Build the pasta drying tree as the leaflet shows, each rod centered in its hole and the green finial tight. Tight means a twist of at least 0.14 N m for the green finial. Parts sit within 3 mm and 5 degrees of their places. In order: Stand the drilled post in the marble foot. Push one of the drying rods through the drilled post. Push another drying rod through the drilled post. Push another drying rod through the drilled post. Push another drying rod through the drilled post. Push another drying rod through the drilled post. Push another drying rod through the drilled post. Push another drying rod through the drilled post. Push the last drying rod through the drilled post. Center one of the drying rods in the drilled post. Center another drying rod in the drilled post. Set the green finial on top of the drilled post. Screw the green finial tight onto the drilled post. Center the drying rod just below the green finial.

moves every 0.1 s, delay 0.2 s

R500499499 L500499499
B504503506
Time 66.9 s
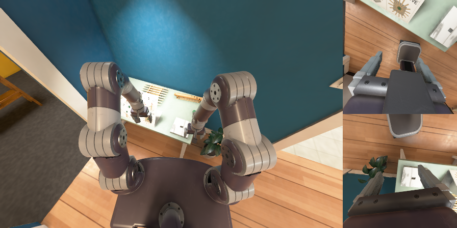C556 R532679322500600499400500508094e537555302 L450669349500600501600500492094e451553311

B512511520
B520519535
B523522540
B518518531
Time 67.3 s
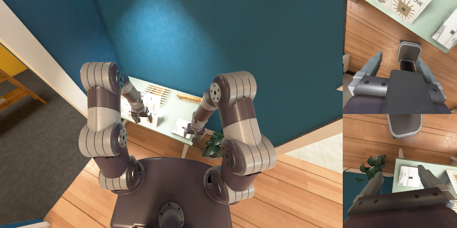C555 R531679323500600499400500508094e535555304 L449669350499600501600501492094e449553313

B509509515
hold
R507498492
hold
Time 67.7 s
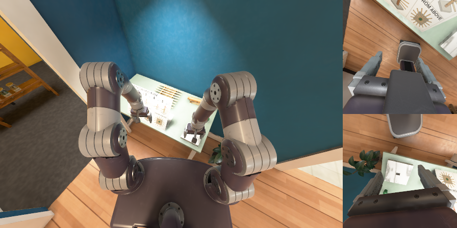C556 R533679321501600498400501508094e539555299 L451670348501600500600499492094e453553308

hold
hold
hold
hold
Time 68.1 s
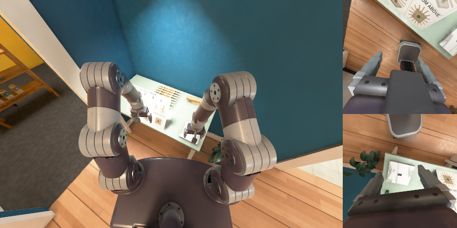C556 R532679323500600499400500508094e536555302 L450669350500600500600500492094e450553312

hold
hold
R507504507500497500460 L511505498500501500460
R514510517500493500460 L522511497500503500460
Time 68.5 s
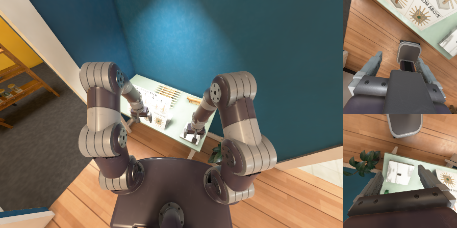C556 R532679322500600499400500508094e537555302 L450669349500600500600500492094e451553311

R523516527500486500460 L534518495500505500460
R529520534500480500460 L543523492500506500460
R532522538501474500467 L548525490500508500467
R532523539501470499500 L550526490500510500500
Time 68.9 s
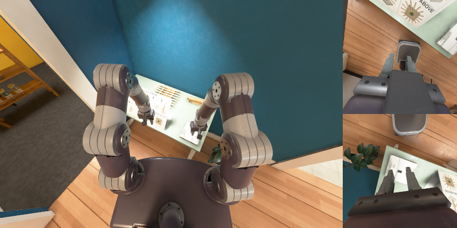C556 R539685331500600498400500492019e541560308 L462676348500600500599500486019e456556314

R532524540501468499500 L550527490500511499500
R531524539501467499500 L548527491500511499500
R530526538502468499500 L548528491500511499500
R529530537502470499500 L549530490500511499500
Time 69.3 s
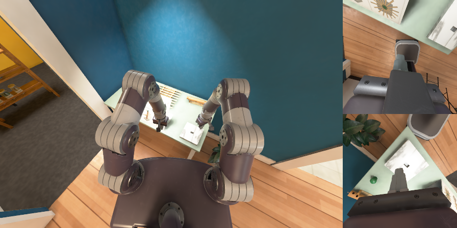C556 R553696349499600498414499449000e550573319 L483688344499600500596501472000e471565318

R525534532501474499500 L547531491501510499500
R521536526501479499500 L546533492501509499500
R513531516501487499500 L541536493500507498500
R505525506501493500500 L534538493500505498500
